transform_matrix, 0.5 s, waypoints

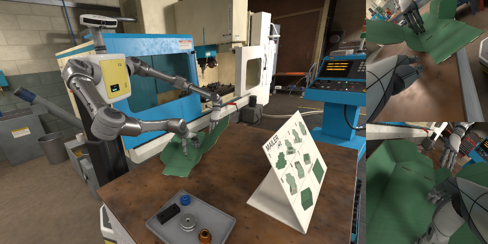R 569 -25 868, 1 0 -100, 31 95 1, 84, tips 10 1 134, 25 103 135, 7 100 135, -11 105 131. L 653 311 849, -1 -1 -100, -3 100 -1, 38, tips 30 -104 101, 28 -152 109, 5 -166 110, -19 -157 106. Base. Camera 867 -887 1404, -33 87 -36, 94 32 -9
right matrix: -0.951 0.308 0.008 0.569 0.308 0.951 0.005 -0.025 -0.006 0.007 -1.000 0.868; gripper: 0.084; thumb: 0.010 0.001 0.134; index: 0.025 0.103 0.135; middle: 0.007 0.100 0.135; ring: -0.011 0.105 0.131
left matrix: -1.000 -0.029 -0.012 0.653 -0.028 1.000 -0.010 0.311 0.013 -0.010 -1.000 0.849; gripper: 0.038; thumb: 0.030 -0.104 0.101; index: 0.028 -0.152 0.109; middle: 0.005 -0.166 0.110; ring: -0.019 -0.157 0.106
base: 0.000 0.000 0.000

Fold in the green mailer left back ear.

right matrix: -0.954 0.301 0.000 0.566 0.301 0.954 -0.006 -0.028 -0.001 -0.005 -1.000 0.859; gripper: 0.088; middle: 0.007 0.103 0.136
left matrix: -0.999 -0.040 -0.001 0.625 -0.040 0.999 -0.002 0.270 0.001 -0.002 -1.000 0.849; index: 0.029 -0.155 0.105; middle: 0.005 -0.166 0.109; ring: -0.020 -0.156 0.105
